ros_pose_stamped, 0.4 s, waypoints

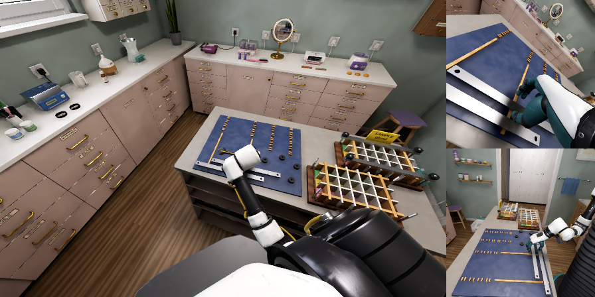R 429 -331 52, 3 -3 -100, 74 -68 4, 37, tips 14 21 124, 24 73 125, 7 73 125, -10 40 66, -21 39 59. Base. Head -26 48. Camera 63 -38 674, 60 -29 -75, -44 -90 0
pose: {position: {x: 0.4294, y: -0.3311, z: 0.0521}, orientation: {x: 0.916, y: 0.402, z: 0.008, w: 0.018}}
gripper: {position: 0.0365}
thumb: {thumb_x: 0.0145, thumb_y: 0.0212, thumb_z: 0.1241}
index: {index_x: 0.0235, index_y: 0.0728, index_z: 0.1251}
middle: {middle_x: 0.0067, middle_y: 0.0728, middle_z: 0.1249}
ring: {ring_x: -0.0098, ring_y: 0.0402, ring_z: 0.0660}
little: {little_x: -0.0211, little_y: 0.0390, little_z: 0.0593}
base: {forward: 0.0000, left: 0.0000, turn_left: 0.000}
head: {pan: -0.452, tilt: 0.838}

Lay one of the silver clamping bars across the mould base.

pose: {position: {x: 0.4305, y: -0.3334, z: 0.0425}, orientation: {x: 0.916, y: 0.402, z: 0.008, w: 0.018}}
gripper: {position: 0.0301}
thumb: {thumb_x: 0.0155, thumb_y: 0.0282, thumb_z: 0.1241}
index: {index_x: 0.0235, index_y: 0.0708, index_z: 0.1251}
middle: {middle_x: 0.0057, middle_y: 0.0708, middle_z: 0.1249}
ring: {ring_x: -0.0098, ring_y: 0.0402, ring_z: 0.0650}
little: {little_x: -0.0211, little_y: 0.0390, little_z: 0.0583}
base: {forward: -0.0001, left: -0.0002, turn_left: 0.001}
